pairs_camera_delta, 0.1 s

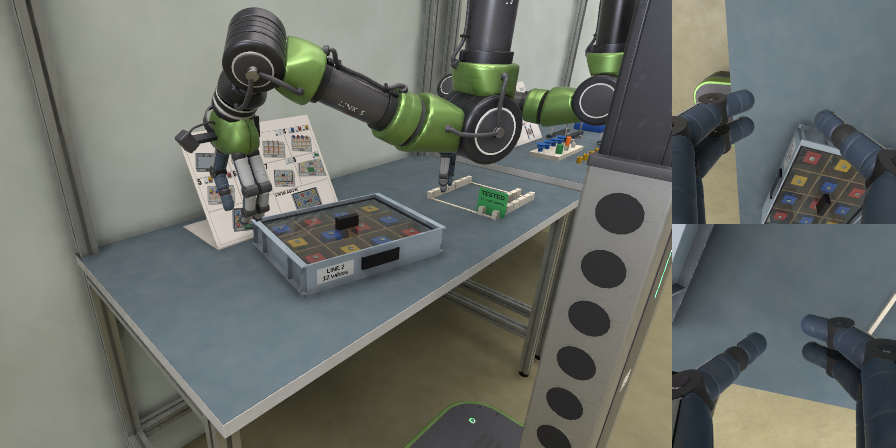R 292 -111 1187, 4 88 48, 33 -46 82, 26, tips 0 -22 146, 12 21 147, -12 21 147. L -147 -26 670, -1 91 41, -69 -30 66, 45, tips 0 32 146, 12 -30 146, -12 -30 147. Base. Camera 512, 1 -91 -41

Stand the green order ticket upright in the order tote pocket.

R: position x=+70 y=-11 z=+35 rotation rx=+1.4 ry=+12.3 rz=+4.9 grip=+1 thumb thumb_x=+0 thumb_y=+0 thumb_z=+0 index index_x=+0 index_y=+0 index_z=+0 middle middle_x=+0 middle_y=+0 middle_z=+0 | L: position x=+0 y=+0 z=+0 rotation rx=-0.1 ry=+0.0 rz=+0.1 grip=-1 thumb thumb_x=+0 thumb_y=+0 thumb_z=+0 index index_x=+0 index_y=+0 index_z=+0 middle middle_x=+0 middle_y=+0 middle_z=+0 | base forward=+0 left=+0 turn_left=+0.0
